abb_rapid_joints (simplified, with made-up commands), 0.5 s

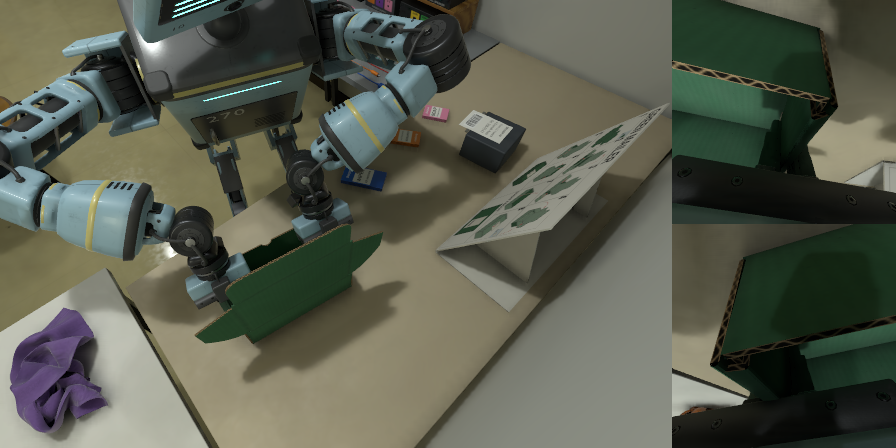R joints 144 34 -124 112 64 -54 80, 577 -150 24, 48 8 -87, -16 99 0, 14. L joints 145 17 -119 112 69 -69 111, 536 71 38, 48 9 -87, -18 98 0, 8. Torso joints 277. Base. Camera 885 -44 714, -53 18 -83, 36 93 -3
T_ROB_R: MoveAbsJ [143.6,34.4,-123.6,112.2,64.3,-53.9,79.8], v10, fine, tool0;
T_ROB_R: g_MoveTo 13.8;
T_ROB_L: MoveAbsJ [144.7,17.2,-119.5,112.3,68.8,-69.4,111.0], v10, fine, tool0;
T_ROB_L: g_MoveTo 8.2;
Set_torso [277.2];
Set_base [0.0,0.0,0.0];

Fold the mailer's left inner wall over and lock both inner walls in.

T_ROB_R: MoveAbsJ [142.7,34.2,-124.0,112.0,62.1,-53.4,80.9], v20, fine, tool0;
T_ROB_L: MoveAbsJ [141.5,16.4,-122.3,110.8,64.7,-67.0,113.2], v50, fine, tool0;
T_ROB_L: g_MoveTo 0.0;
Set_torso [276.2];
